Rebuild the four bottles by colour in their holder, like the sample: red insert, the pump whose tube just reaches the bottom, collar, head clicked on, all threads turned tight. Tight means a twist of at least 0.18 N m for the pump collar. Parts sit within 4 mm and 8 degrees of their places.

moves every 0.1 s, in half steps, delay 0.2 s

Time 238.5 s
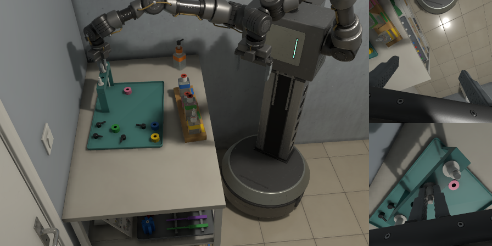C544 R389780633500600501555500584013e455701647 L554722543500600500585500447110e622643567

R504386498e521458472
R511378495e526444477
R521384494
R550412487500502500500
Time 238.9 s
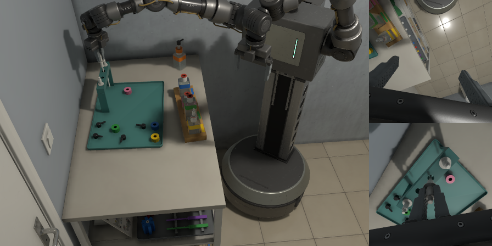C544 R389759632500600500555500584013e460691642 L554722543500600500585500447110e622643567

R580448480
R603488476500500498500
R615516473
R617530472
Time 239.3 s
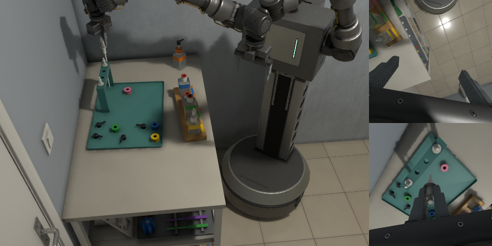C544 R401743629499600500556500583013e467674651 L554722543500600500585500447110e622643567

R614534469500498500500
R616538465
R616536465
R618536468
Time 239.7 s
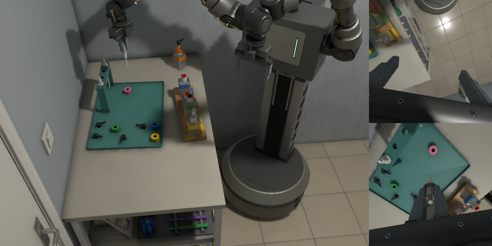C544 R423749624499600500555500583013e469670667 L554722544500600500585500447110e622643567

R618536468
R616536469
R616536467
R616538467e493504471
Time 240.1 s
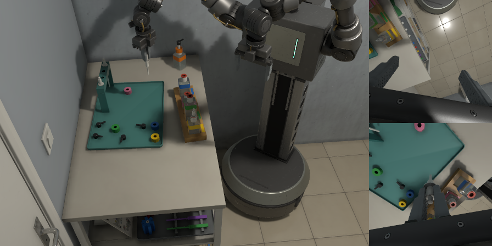C544 R452757616499600501555500583013e469672674 L554722543500600500585500447110e622643567

R618538468e494502457
R614536469e499496446
R605534470
R577534477
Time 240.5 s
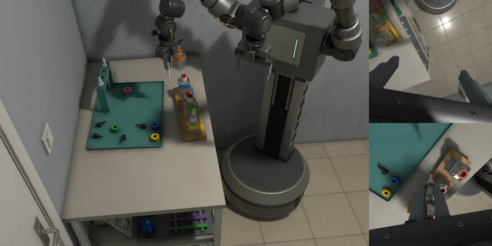C544 R476765610499600501555500583013e468671665 L554722543500600500585500447110e622643567

R546534486
R523524494
hold
hold
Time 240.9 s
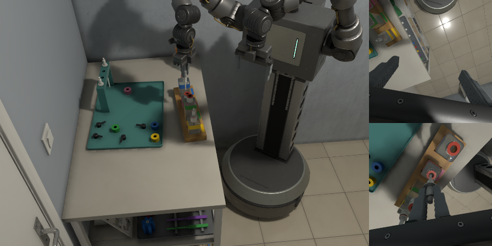C544 R491772606499600501555499583013e469671655 L554722543500600500585500447110e622643567

hold
R500522498
R500546498500500502500
R500562498
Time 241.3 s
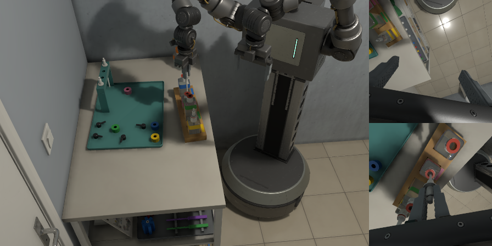C544 R491773606500600501555500583013e469671655 L554722543500600500585500447110e622643567

R500564498
R500558500
R502552500
R502546500
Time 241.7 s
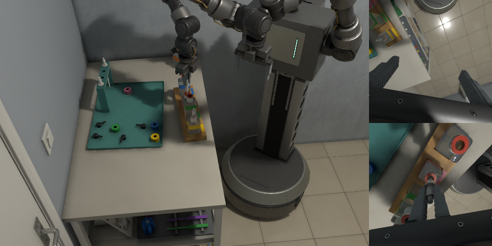C544 R491785606499600501555500583013e466677647 L554722543500600500585500447110e622643567

R500540500
R500524500
hold
hold
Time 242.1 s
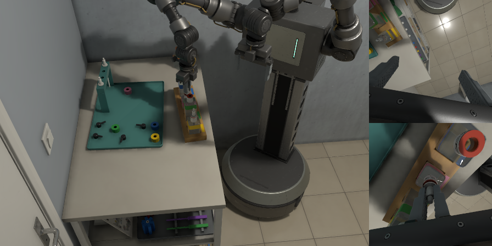C544 R491796606499600501555500583013e463685641 L554722543500600500585500447110e622643567

R500500502500500500540
hold
R500500500
hold
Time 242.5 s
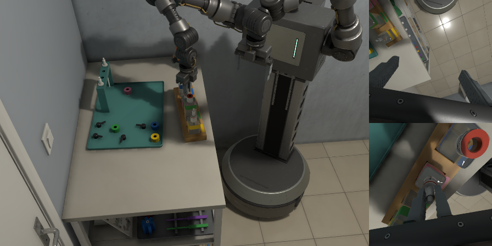C544 R491796606499600501555500583024e463685641 L554722543500600500585500447110e622643567

hold
hold
R500496500e497504506
R498476502500498500500
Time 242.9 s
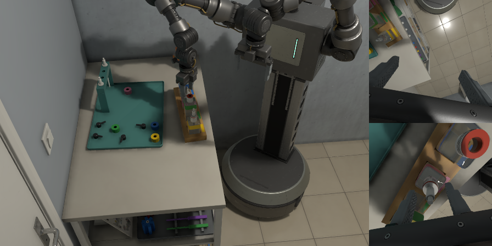C544 R491796606499600501555500583053e463685641 L554722543500600500585500447110e622643567

R491460505500492500500
R469470513500478500500
R443490523500462500500
R418508534500446500500
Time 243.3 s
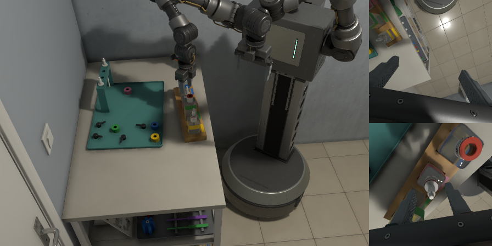C544 R488790607499600500548500588053e463683648 L554722543500600500585500447110e622643567

R400518540500434500500
R391522543502426500500
R391520545502426500500
R391520545500426500500
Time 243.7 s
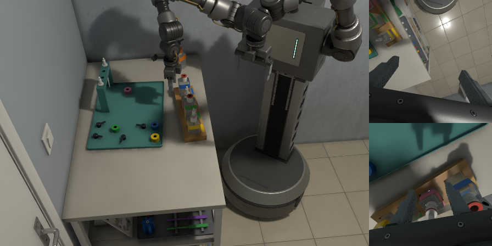C544 R467793615500600500503500600053e458689665 L553722543500600500585500447110e622643567

R393520544500426502500e493530548
R389520545500424502500e495526532
R389520543502426502500e494520516
R389522543500426502500e496514502
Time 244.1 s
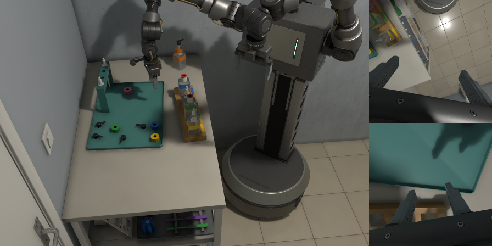C544 R444798625501600500450500587053e456696676 L554722543500600500585500447110e622643567

R393520542500426502500e495510487
R402518540500432502500
R416518534500442502500
R444530521500462502500
